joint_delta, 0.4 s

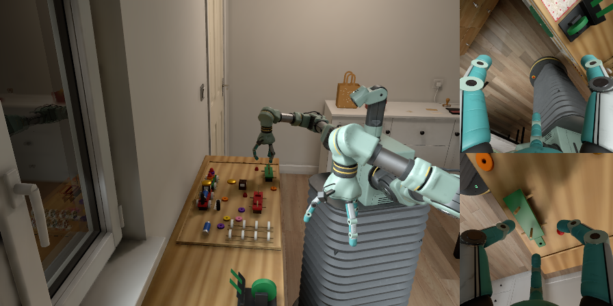R joints 112 107 -101 111 -137 127 -148, 243 -589 900, 0 1 -100, 30 -95 -1, 75, tips 0 -46 147, 39 23 147, -40 23 146. L joints 148 66 -118 105 -116 141 -48, 361 391 1135, 0 0 -100, 85 -52 0, 142, tips 0 82 147, 71 -41 147, -71 -41 147. Torso joints 296. Base. Camera 830 1148 1697, -20 -90 -39, -98 22 0

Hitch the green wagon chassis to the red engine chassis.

R501505497491503493491501t500499500i500500500m500500500 L500495507508504502512500 B510531466
